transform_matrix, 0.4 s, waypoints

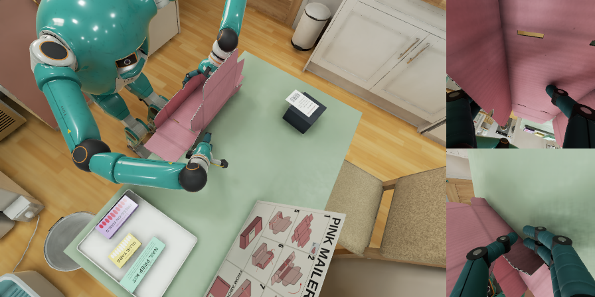R 596 -128 45, -27 72 -64, 22 -60 -77, 8, tips 0 -13 145, 12 12 146, -12 12 146. L 431 40 32, -21 -48 -85, 97 0 -24, 85, tips 0 51 146, 12 -51 147, -12 -51 147. Base. Camera 764 -424 717, -15 41 -90, 84 53 10
right matrix: 0.938 0.220 -0.268 0.596 0.347 -0.600 0.721 -0.128 -0.002 -0.769 -0.639 0.045; gripper: 0.008; thumb: 0.000 -0.013 0.145; index: 0.012 0.012 0.146; middle: -0.012 0.012 0.146
left matrix: -0.111 0.971 -0.210 0.431 0.875 -0.004 -0.485 0.040 -0.472 -0.238 -0.849 0.032; gripper: 0.085; thumb: 0.000 0.051 0.146; index: 0.012 -0.051 0.147; middle: -0.012 -0.051 0.147
base: 0.000 0.000 0.000

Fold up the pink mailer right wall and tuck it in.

right matrix: 0.938 0.220 -0.268 0.598 0.347 -0.600 0.721 -0.129 -0.002 -0.769 -0.639 0.044; thumb: 0.000 -0.014 0.146
left matrix: -0.126 0.963 -0.240 0.432 0.877 -0.005 -0.480 0.040 -0.463 -0.271 -0.844 0.022; gripper: 0.102; thumb: 0.000 0.069 0.143; index: 0.012 -0.050 0.147; middle: -0.012 -0.050 0.147
